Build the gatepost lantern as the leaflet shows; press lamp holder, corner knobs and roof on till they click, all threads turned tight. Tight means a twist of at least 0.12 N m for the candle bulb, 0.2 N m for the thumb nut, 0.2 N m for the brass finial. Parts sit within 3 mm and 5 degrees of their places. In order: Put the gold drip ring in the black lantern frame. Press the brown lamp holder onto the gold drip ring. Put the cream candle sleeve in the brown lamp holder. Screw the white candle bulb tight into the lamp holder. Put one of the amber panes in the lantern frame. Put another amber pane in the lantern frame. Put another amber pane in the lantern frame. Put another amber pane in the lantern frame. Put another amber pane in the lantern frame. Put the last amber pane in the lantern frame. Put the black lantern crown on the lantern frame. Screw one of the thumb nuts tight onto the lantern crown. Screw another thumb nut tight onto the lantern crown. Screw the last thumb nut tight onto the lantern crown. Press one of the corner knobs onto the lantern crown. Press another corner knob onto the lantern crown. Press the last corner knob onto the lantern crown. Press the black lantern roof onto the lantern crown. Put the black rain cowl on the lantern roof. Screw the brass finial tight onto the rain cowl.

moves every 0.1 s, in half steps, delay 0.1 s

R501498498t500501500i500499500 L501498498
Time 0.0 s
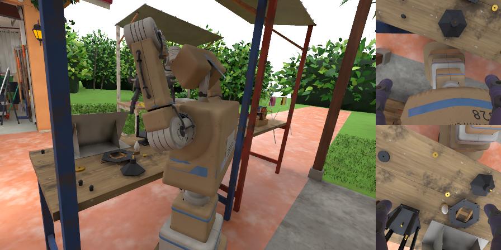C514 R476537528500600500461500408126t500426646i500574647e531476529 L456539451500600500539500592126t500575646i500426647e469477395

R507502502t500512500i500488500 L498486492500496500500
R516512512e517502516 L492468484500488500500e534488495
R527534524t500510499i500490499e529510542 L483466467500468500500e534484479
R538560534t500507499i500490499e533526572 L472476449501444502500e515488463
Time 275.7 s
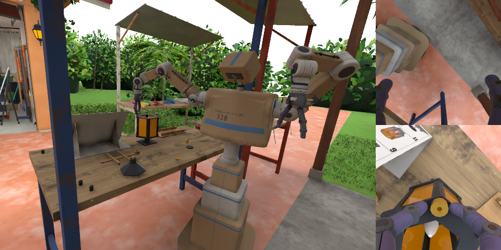C514 R409573601500600501497499600030t500476646i500524647e463489573 L611543428500600500512500401126t500575646i500426647e662475448

R504496501499386498500
R504498501499414498500t500506500i500494500
R504498501498456501500t500501499i500498499
Rt500508497i500486495
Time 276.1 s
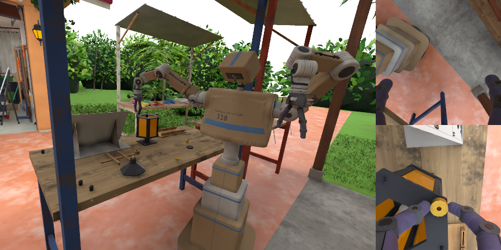C514 R410573601500600501432500574022t500481646i500520647e460493572 L611543428500600500512500401126t500575646i500426647e662476448

Rt500519491i500471486
Rt500528485i500459475
R502496499500526500500i500459475
R502496499500568500500t500522490i500466482
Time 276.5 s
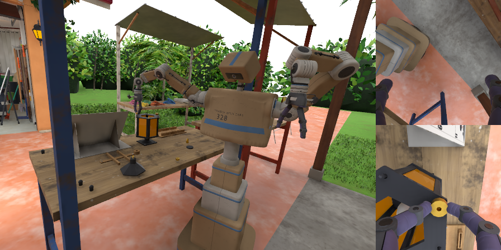C514 R410574601500600500433500574017t500484645i500518646e460493572 L610543428500600500512500401126t500575646i500426647e662476448

R502494499500600500500t500516494i500475489
R502494499500608500500t500514494i500476490
R502496501501610502500t500518492i500472487
R502496501501612502500t500521491i500468484
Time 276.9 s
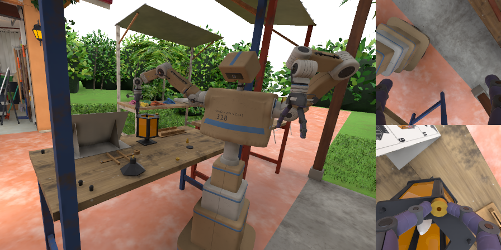C514 R409573601500600500498500600018t500483645i500518646e462490574 L611543428500600500512500401126t500575646i500426647e662476448

R502496499500612500500t500523489i500465481
R502496501500610500500t500526486i500461477
R502496501501610502500t500527486i500460476
R502494501501608502500
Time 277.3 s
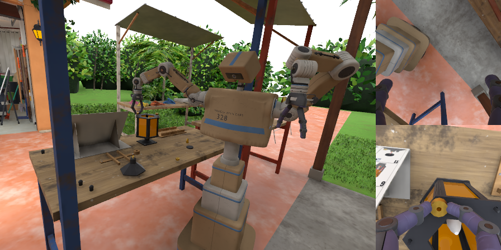C514 R409574601500600500573500568017t500484645i500518646e465488576 L611543428500600500512500401126t500575646i500426647e662476448

R502494501500608500500
R504496501500610500500
R504496501500610500500
R504496501500608500500
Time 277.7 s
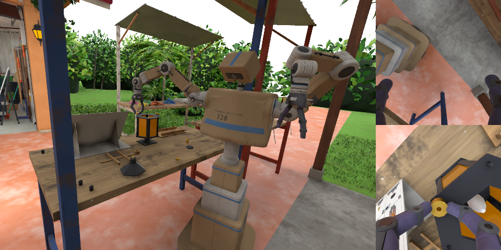C514 R409574601500600500600500494017t500484645i500517646e467486579 L610543428500600500512500401126t500575646i500426647e662476448

R504496501500612500500
R504496499500608500500
R504496499500608500500
R502496499500610500500
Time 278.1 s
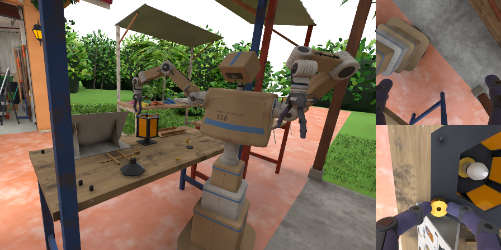C514 R409574601500600500563500423017t500484645i500517646e468487582 L611543428500600500512500401126t500575646i500426647e662476448

R502496499500612500500e496508507
R504496499500610500500
R504496499500596500500
R502496499500576500500
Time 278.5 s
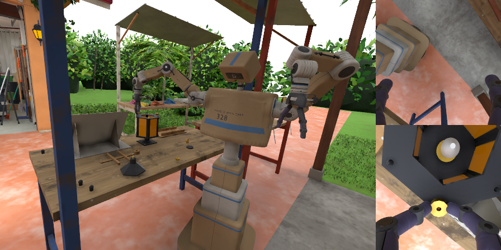C514 R410574601500600500487500401017t500484645i500517646e468488585 L611543428500600500512500401126t500575646i500426647e662475448

R502496499500562500500
R502496499500554500500
R502496499500554500500
R502496499500556500500
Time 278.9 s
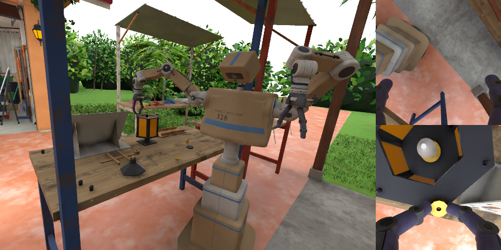C514 R410574601500600500444500417017t500484645i500517646e468490586 L611543428500600500512500401126t500575646i500426647e662475448

R502496499501556502500
R502496501501554502500
R502496499500554500500
R502496499500556500500
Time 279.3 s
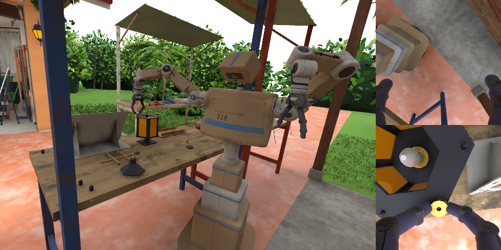C514 R410574601500600500415500447017t500484645i500517646e467492588 L611543428500600500512500401126t500575646i500426647e662475448

R502496499500558500500t500524488i500464480
R502496501500556500500t500527485i500461476
R502496501501556502500
R502496499501556502500
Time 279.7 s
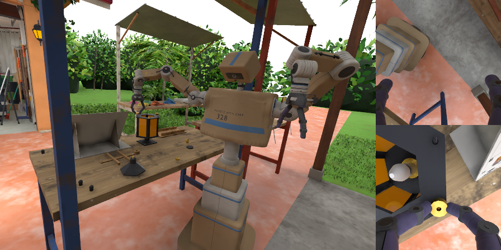C514 R410574601500600500401501487017t500484645i500517646e466494589 L611543428500600500512500401126t500575646i500426647e662475448

R502496501498556501500
R502496501498556501500e493506498
R502496501500544500500
R502496499500522500500
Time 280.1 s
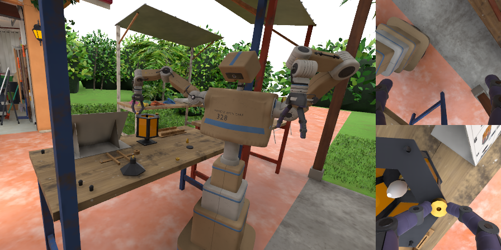C514 R410574601500600500404500527017t500484645i500517646e465496590 L611543428500600500512500401126t500575646i500426647e662475448

hold
R504496501500498500500
hold
hold
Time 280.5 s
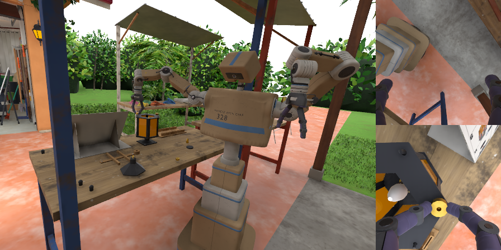C514 R410574601500600500405500530017t500484645i500517646e465496590 L611543428500600500512500401126t500575646i500426647e662475448

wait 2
Rt500518492i500472487
Rt500504499i500493498
Rt500498500i500501500
Rt500497500i500503500
R502498501t500496500i500503500
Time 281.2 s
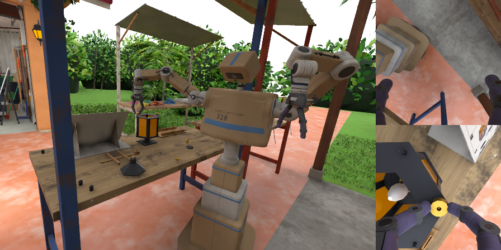C514 R410573601500600500405500530021t500482645i500519647e465496590 L611543428500600500512500401126t500575646i500426647e662475448

hold
Ri500502500
Rt500498500
R504490501t500496500i500504500
R504468501i500503500
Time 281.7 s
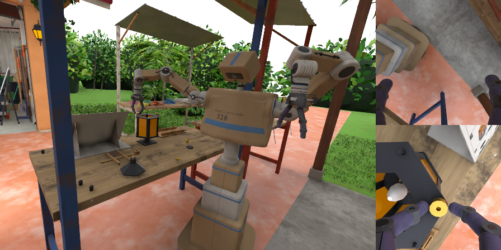C514 R410574601501600500405501531028t500477646i500522647e465496590 L611543428500600500512500401126t500575646i500426647e662475448

R505446497500498500500
R509434487500490500500
R517436477500480500500
R524454467500470500500
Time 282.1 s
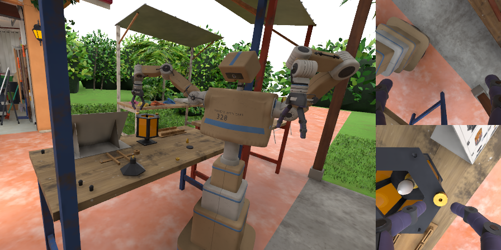C514 R411562599500600500403500526034t500475646i500525647e466492585 L611543428500600500512500401126t500575646i500426647e662475448

R525476462500466500500
R521490470498468501500
R515496479498476501500
hold
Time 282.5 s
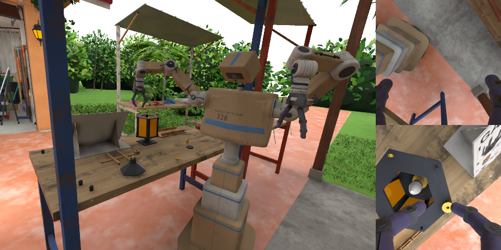C514 R415558592500600500400500503034t500475646i500525647e471485586 L611543428500600500512500401126t500575646i500426647e662475448

hold
hold
B497504500
B492513500
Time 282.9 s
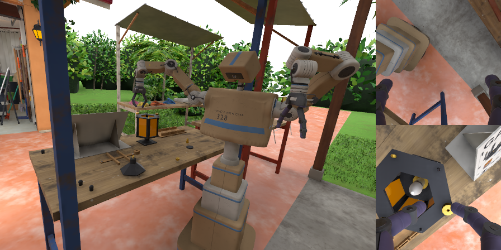C514 R415558592500600500400500500034t500475646i500525647e472484586 L611543428500600500512500401126t500575646i500426647e662475448

R509494502500500500500 B485523500
B478533500
B473540499
B471543499
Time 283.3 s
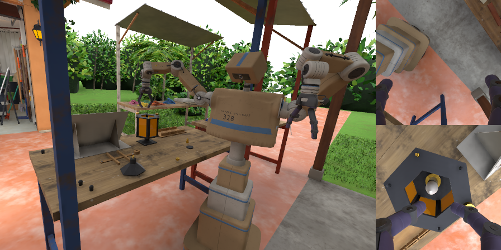C514 R429558593500600500400500500034t500475646i500525647e484484587 L625543429500600500512500401126t500575646i500426647e674476449

B471544500
B473540500
B478533500
B484525500
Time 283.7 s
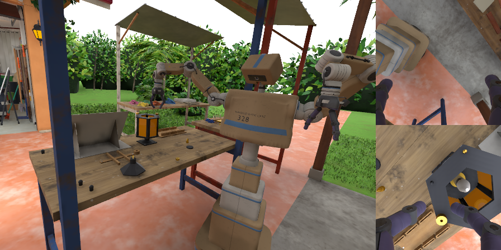C514 R451558595500600500400500500034t500475646i500525647e505484589 L646543431500600500511500401126t500575646i500426647e694475451

B491513500
hold
hold
hold
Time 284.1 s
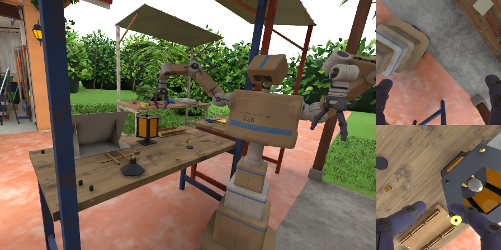C514 R456558596500600500400500500034t500475646i500525647e513485590 L651543431500600500511500401126t500575646i500426647e702475451

hold
hold
hold
hold
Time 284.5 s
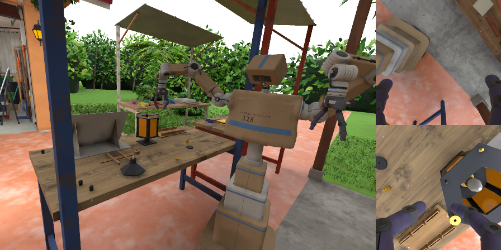C514 R456558596500600500400500500034t500475646i500525647e513484590 L651543431500600500511500401126t500575646i500426647e702475452

hold
hold
R506496498500496500500
R512500484500478500500
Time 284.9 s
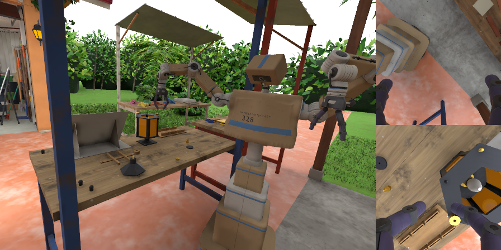C514 R456558596500600500400500500034t500475646i500525647e513484590 L651543431500600500511500401126t500575646i500426647e702475452

R521506468500458500500
R531516453500434500500
R538526440500416500500
R539530436498410501500
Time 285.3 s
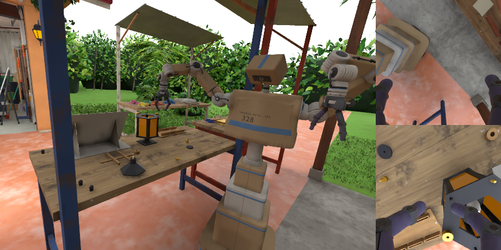C514 R461562588500600501407501462034t500474646i500525647e516482592 L651543431500600500511500401126t500575646i500426647e702475452

R541534436498408499500
R539534436499408498500e501506510
R541536434500406500500e495508505
R541536434498408501500e493504496
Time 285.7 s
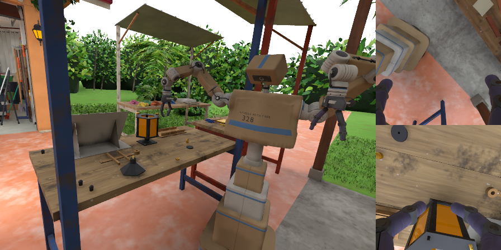C514 R469569574500600501453501412034t500474646i500525647e518482595 L651543431500600500511500401126t500575646i500426647e702475452

R541536434498406499500e490500486
R539536436498408499500
R539536436498408501500
R541536434498406501500
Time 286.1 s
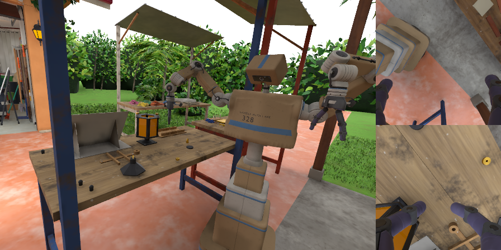C514 R478579558500600501529501404034t500474646i500525647e515482591 L651543431500600500511500401126t500575646i500426647e702475452

R541536436500406500500
R540536438500408500500
R541540434498404499500
R539542436498406499500e469512444
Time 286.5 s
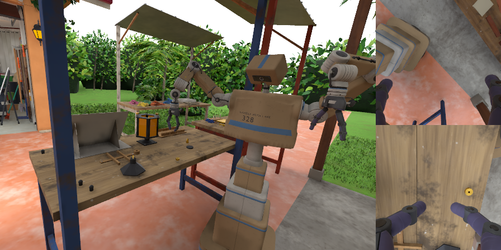C514 R486587545500600501580501440034t500474646i500525647e511484585 L651543431500600500511500401126t500575646i500426647e702475452

R536544441500408500500
R535548445500406500500
R533552450498410501500
R530560455498418501500
